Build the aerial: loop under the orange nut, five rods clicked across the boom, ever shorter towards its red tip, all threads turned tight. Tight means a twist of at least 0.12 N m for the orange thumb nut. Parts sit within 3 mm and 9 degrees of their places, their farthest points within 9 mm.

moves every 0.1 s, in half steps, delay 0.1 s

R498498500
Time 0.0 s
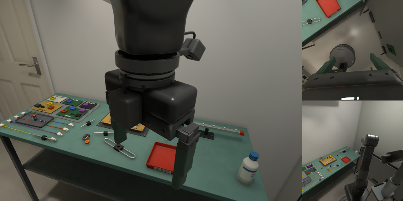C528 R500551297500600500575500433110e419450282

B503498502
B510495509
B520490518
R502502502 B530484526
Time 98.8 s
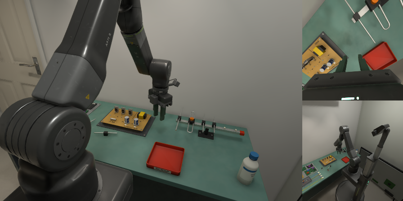C528 R509612415500600500560500420035e478472381

R392500496500528502500
R394500496500528500500
R393502494500530500500
R393508494500530502500
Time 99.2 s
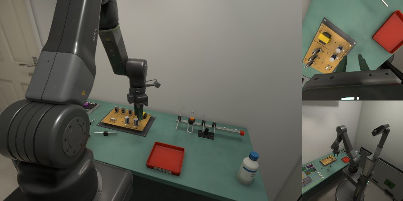C528 R485612415501600500541500409035e463469382

R394514496500530502500
R396522498500530502500
R402528496500528502500
R418540495500524502500
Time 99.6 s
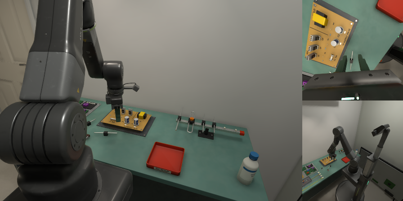C528 R461615415500600500519500402035e447470383

R438550496500522500500
R466554498500514500500
R490550499500506502500
R502538498
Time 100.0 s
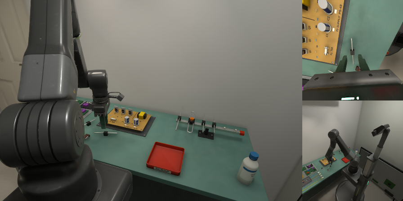C528 R447625414501600499503499400035e436478390

R502526498
R500512498502500500500
hold
hold
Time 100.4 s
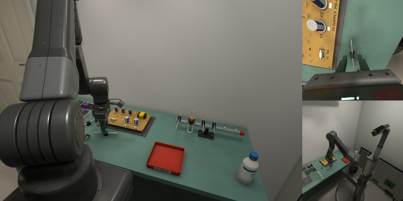C528 R447632414500600500502500400035e435483395

R502498498
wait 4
R502500498
R504500498
hold
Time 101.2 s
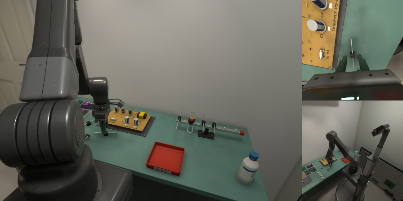C528 R447632414500600500502500400035e435483395

hold
hold
R500506498
R500514498
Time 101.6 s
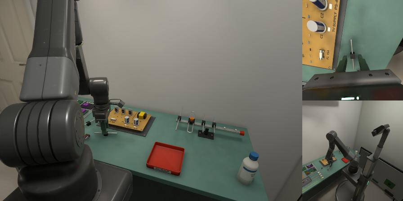C528 R448632414500600500502500400035e435483395

R500520498
R500520498500502500500
R500516498
R502510498
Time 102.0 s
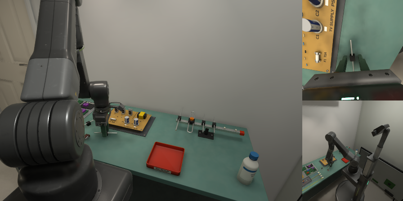C528 R447636414500600500501500400035e434487398

R502504498
hold
hold
R500498500500500500465
hold
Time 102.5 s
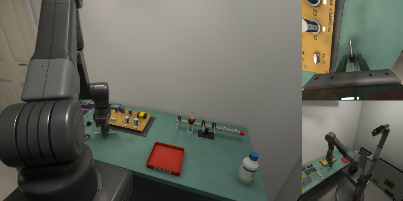C528 R448638414500600500501500400035e434488399

hold
hold
hold
hold
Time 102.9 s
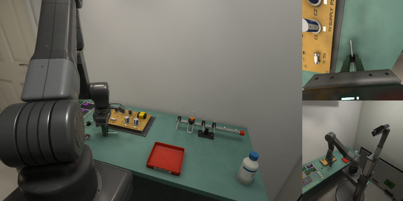C528 R447638414500600499501499400015e434488399

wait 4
R502486498
R504470498
R514452497
R528440498
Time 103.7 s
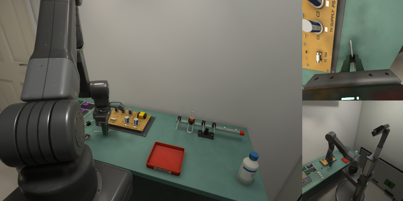C528 R448634414500600500501500400015e435486397

R552438497500496500500
R576442498500490500500
R590450499500482500500
R598460498500476500500
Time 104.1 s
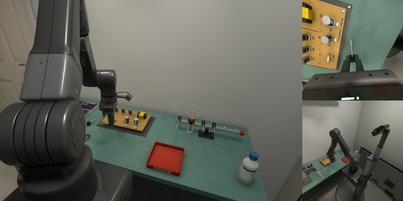C528 R459622414500600500505500400015e445475389

R602472498500472498500
R604482498500470498500
R604490500500470500500
R604494500500470500500
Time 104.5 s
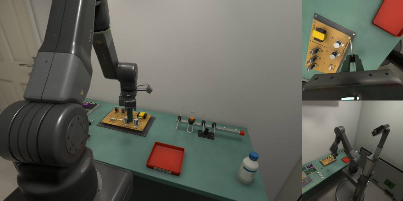C528 R481615414500600500525500403015e461471384

R604496500500470498500
R604498498500470498500
R604500498500470498500
R606500498502470498500
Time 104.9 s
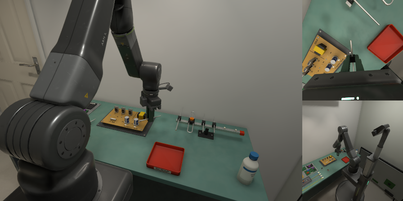C528 R504614414499600499547500412015e476473383

R604500498500470500500
R604498498500470500500
R604498500500470498500
R604500500500470498500
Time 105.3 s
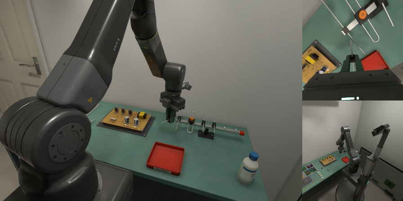C528 R528615414499600500566500425015e491477381

R602500500500472498500
R602498498502472500500
R604498498502470500500
R604498500500470498500
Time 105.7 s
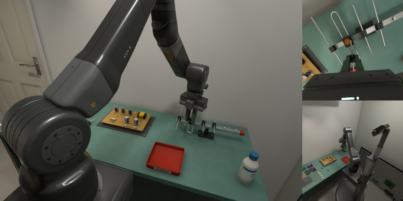C528 R551615414499600500581501441015e504484380

R602498500500470498500
R598498500500472498500
R590502499500476498500
R580506499500480500500
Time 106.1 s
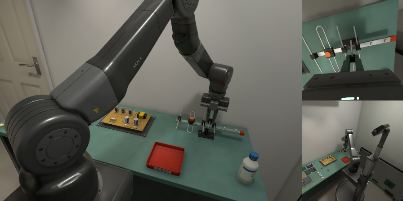C528 R574615414499600500592500461015e516493378

R564510498500488500500
R548512499502494498500
R528516500
R510516499
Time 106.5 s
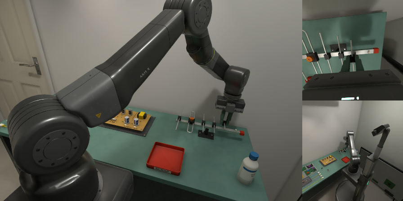C528 R589617414499600500596501471015e524503378

R502510498
hold
hold
hold
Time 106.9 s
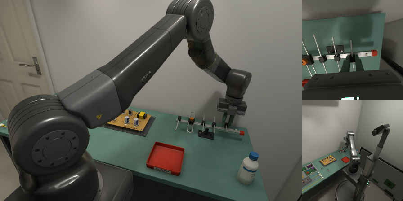C528 R591620413500600500596500471015e525505378

hold
hold
R496498500
hold
R496496500
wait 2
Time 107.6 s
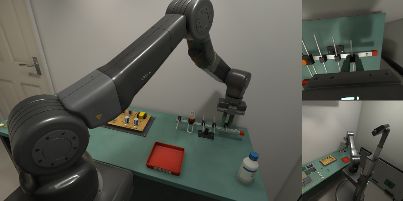C528 R591620414500600500596500471015e525505378

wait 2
R498500500
R498506500
R498510498
R498510498
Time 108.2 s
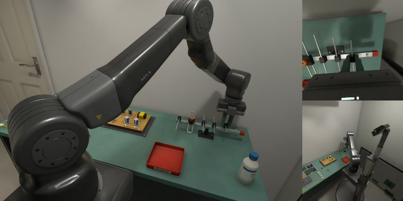C528 R590621414500600500596500471015e525506378

R498510498
R498514498
R498516498
R498524498
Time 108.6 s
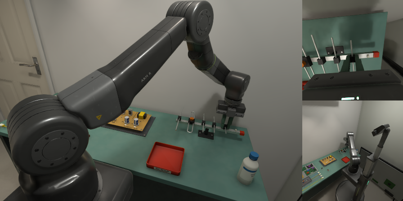C528 R591622414500600500596500471015e526507379

R498530498
R498534498
R498538498
R498540498
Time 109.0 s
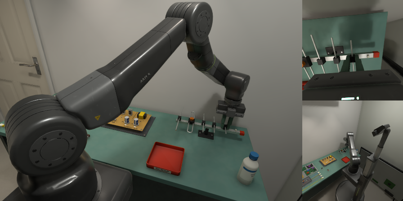C528 R590623414500600500596500471015e526508379

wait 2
R498518498
R498498498
R498494498
hold
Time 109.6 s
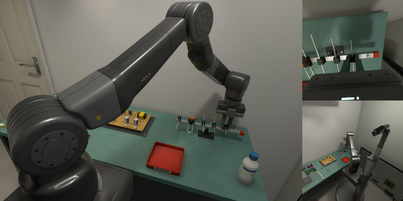C528 R590623414500600500596500471015e526507379

hold
R498494498500500500520
hold
hold
hold
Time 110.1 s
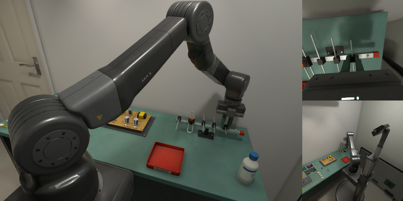C528 R591623414500600500596500471021e526507379

hold
hold
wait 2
R498484500
R494468500
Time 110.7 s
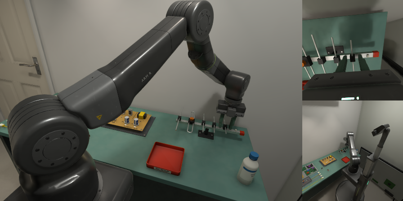C528 R590622414500600500596500471035e526507379

R478456501
R458452504500502500500
R430456506500504500500
R408466509500504500500
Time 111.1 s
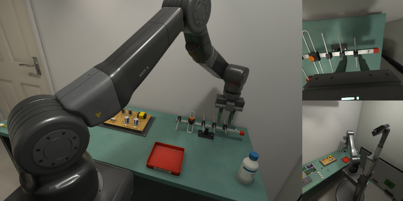C528 R586614414500600500595500470035e521499378

R398480510500506500500
R394492510500506500500
R394498510500506502500
R395498512500506502500
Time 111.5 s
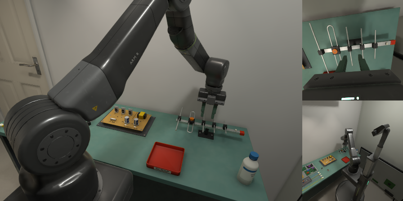C528 R565609417500600500594500466035e509487378

R395498512500506500500
R394498510500506500500
R394498510500506500500
R394498510500506502500
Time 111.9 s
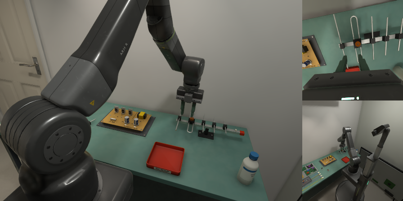C528 R542609419500600500593500462035e496480380

R394498510500506502500
R394498510500506500500
R394498510500506500500
R395498512500506502500
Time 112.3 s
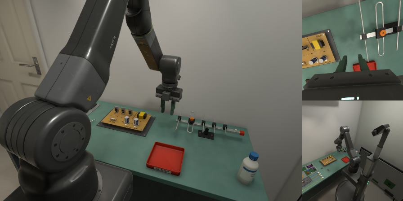C528 R519609422500600500591500458035e483475382

R396500510500506502500
R396498510500506500500
R394498510500506500500
R395500512
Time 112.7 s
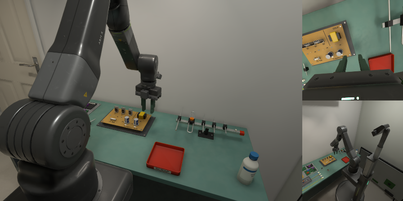C528 R496609425500600500588499453035e469472384

R397500512500504502500
R396498510500506502500
R396500510500506502500
R396502510500506502500
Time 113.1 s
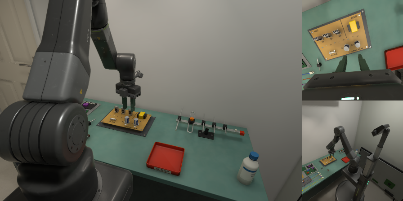C528 R472609428500600499587500450035e454471384

R396506510500506500500
R396508510502506500500
R398514510502506502500
R400518510500506502500
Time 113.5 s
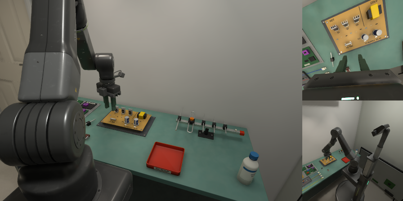C528 R449611430501600500584499446035e440472384

R402526510500506502500
R406534510500506502500
R424544506500504500500
R444550503500502500500
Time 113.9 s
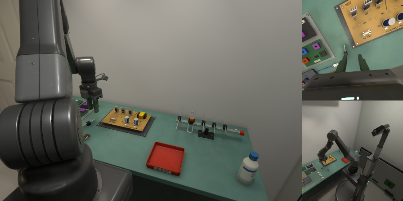C528 R427617433500600500581500442035e426477387

R470552502500502502500
R490548499
R500538498
R502526498
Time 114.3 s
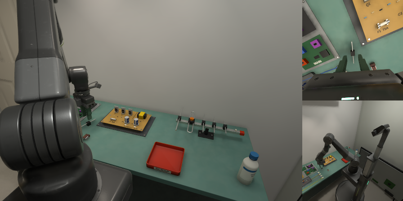C528 R419628434500600499581499441035e419486393

R502512498
hold
hold
hold
hold
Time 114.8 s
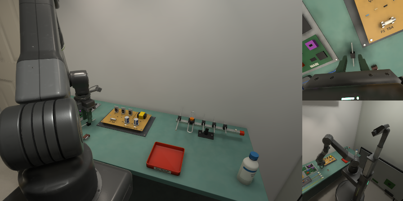C528 R419632434500600499581500441035e418489395

hold
hold
R504500498
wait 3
R502506498
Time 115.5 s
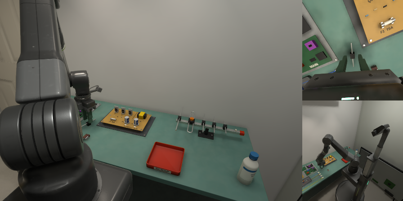C528 R420632434500600499581500441035e419489395

R502514498
R502518498
R500520498
R500516498
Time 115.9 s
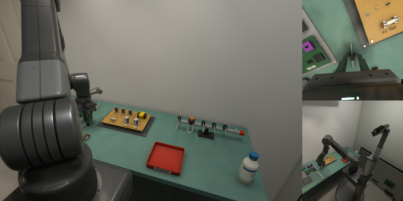C528 R420635434500600499581500441035e418491396

R502510498
hold
hold
R500498498500500500465
hold
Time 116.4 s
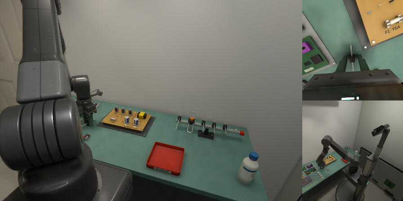C528 R420637434500600499581500441035e418493398

hold
hold
hold
hold
